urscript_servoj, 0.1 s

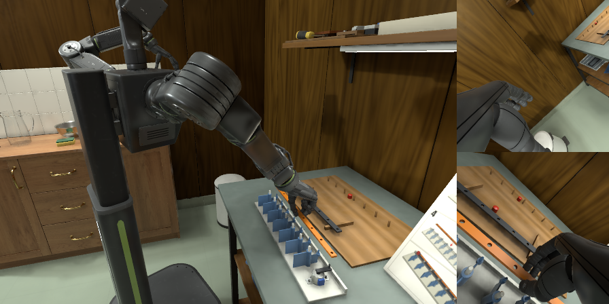R joints 49 113 -93 131 19 -32 88, 301 -469 878, 1 0 -100, 92 -38 1, 10, tips 13 26 105, 20 49 106, 6 48 105, -8 34 51, -18 34 46. L joints 56 128 -25 125 137 -69 -12, 290 360 1231, 0 -1 -100, -90 43 0, 81, tips 13 10 103, 18 -89 104, 3 -90 105, -11 -90 102, -24 -88 86. Torso joints 729. Camera -208 -868 1310, 52 77 -36, 82 -58 -4
servoj([0.8537, 1.9782, -1.6217, 2.2813, 0.3399, -0.5643, 1.5376]) # right
rq_move(224) # right
set_thumb([0.013, 0.026, 0.105]) # right
set_index([0.020, 0.049, 0.106]) # right
set_middle([0.006, 0.048, 0.105]) # right
set_ring([-0.008, 0.034, 0.051]) # right
set_little([-0.018, 0.034, 0.046]) # right
servoj([0.9691, 2.2423, -0.4328, 2.1783, 2.3875, -1.2026, -0.2040]) # left
rq_move(0) # left
set_thumb([0.013, 0.010, 0.103]) # left
set_index([0.018, -0.089, 0.104]) # left
set_middle([0.003, -0.090, 0.105]) # left
set_ring([-0.011, -0.090, 0.102]) # left
set_little([-0.024, -0.088, 0.086]) # left
set_torso([0.729])

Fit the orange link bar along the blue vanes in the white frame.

servoj([0.8746, 1.9657, -1.6918, 2.2646, 0.2647, -0.5507, 1.5859]) # right
rq_move(255) # right
set_thumb([0.013, 0.031, 0.103]) # right
set_index([0.019, 0.048, 0.105]) # right
set_middle([0.005, 0.045, 0.104]) # right
